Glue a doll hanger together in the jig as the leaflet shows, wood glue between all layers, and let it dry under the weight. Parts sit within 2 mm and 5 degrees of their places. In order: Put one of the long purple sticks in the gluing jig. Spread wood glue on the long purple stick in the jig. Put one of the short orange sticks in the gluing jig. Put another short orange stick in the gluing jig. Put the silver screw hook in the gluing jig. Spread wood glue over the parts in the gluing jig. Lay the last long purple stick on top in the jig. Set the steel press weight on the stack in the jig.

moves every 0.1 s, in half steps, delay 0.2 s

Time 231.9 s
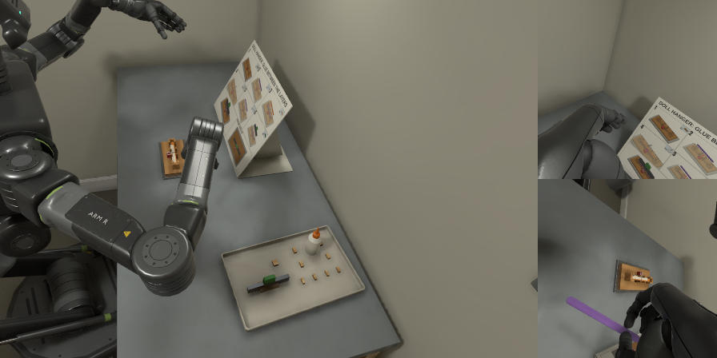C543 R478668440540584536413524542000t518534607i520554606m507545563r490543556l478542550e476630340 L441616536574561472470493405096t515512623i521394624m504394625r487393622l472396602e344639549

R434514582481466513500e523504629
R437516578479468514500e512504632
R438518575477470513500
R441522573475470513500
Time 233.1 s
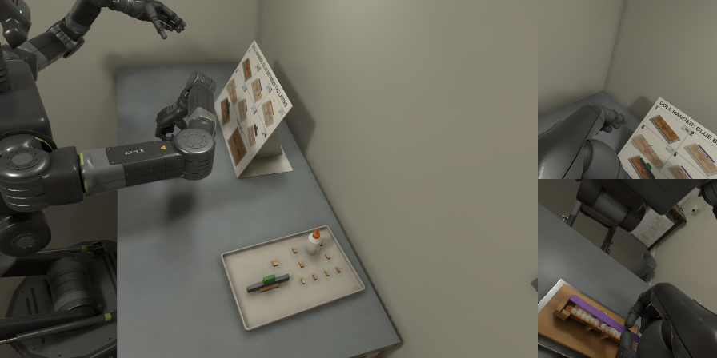C543 R443686482500600503402500479000t517535606i519555609m507545563r490543556l478542550e474636414 L441617537574561472470493405096t515512623i521394624m504394625r487393622l472396602e344639549

hold
hold
hold
hold
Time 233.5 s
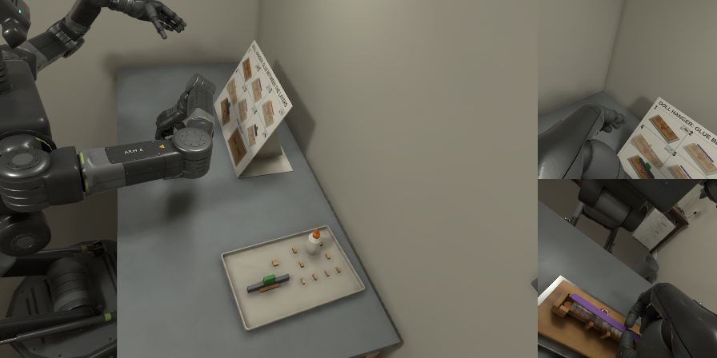C543 R443688483499600501403500477000t517535606i518556609m507545563r490543556l478542550e473637416 L441616536574561472470493405096t515512623i521394624m504394625r487393622l472396602e344639549

R501498496
hold
hold
R501498498
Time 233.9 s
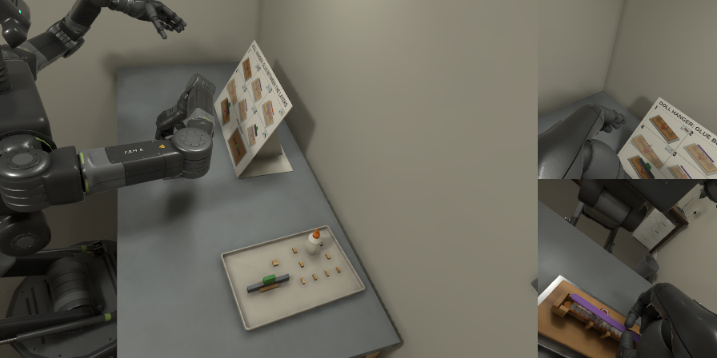C543 R443688483499600502403500478000t517535606i518556609m507545563r490543556l478542550e473637416 L441616536574561472470493405096t515512623i521394624m504394625r487393622l472396602e344639549

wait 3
R501502498496494499500
R501504498492488498500t501507497i502492495
R500506500492488498500
R501508498494492498500
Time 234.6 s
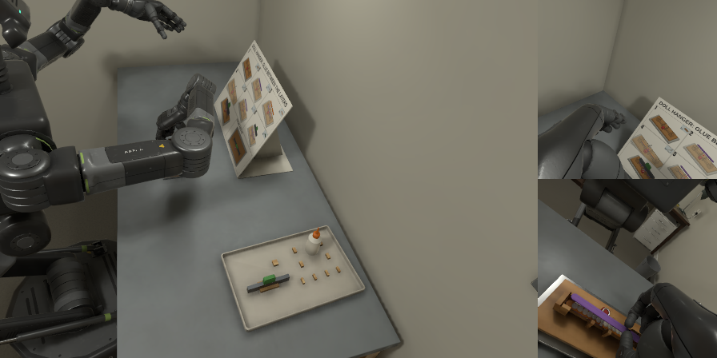C543 R443689483499600501403500476000t517535606i518556609m507545563r490543556l478542550e472637416 L441616536574561472470493405096t515512623i521394624m504394625r487393622l472396602e344639549

R501510496
R501510496
R501508498
R501508498t501505498i500495497
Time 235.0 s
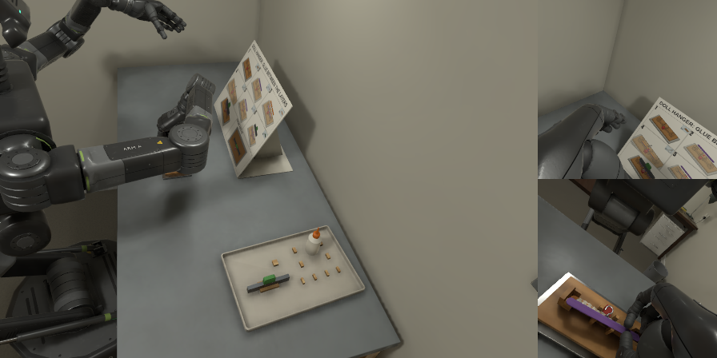C543 R443691483501600496404499470000t517535606i520555608m507545563r490543556l478542550e470638420 L441616536574561472470493405096t515512623i521394624m504394625r487393622l472396602e344639549

Rt500501500i500498499
Rt500499500i501500500
Rt500498501i500501500
Rt500497501i500502500
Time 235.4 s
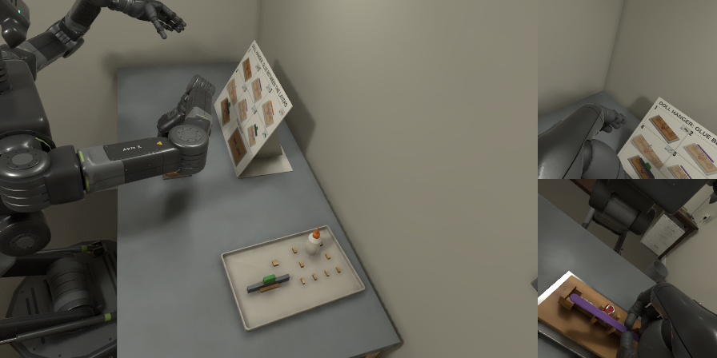C543 R443691483501600496405500470000t517535606i519555608m507545563r490543556l478542550e470638420 L441616536574561472470493405096t515512623i521394624m504394625r487393622l472396602e344639549

Rt500496501i499505500m500500501r500500501l500500501
Rt500498500i499505500m500499505r500500503l500498504
Rt501500500m500500506r500499503l501497504
Rm500500506r500498506l500499504
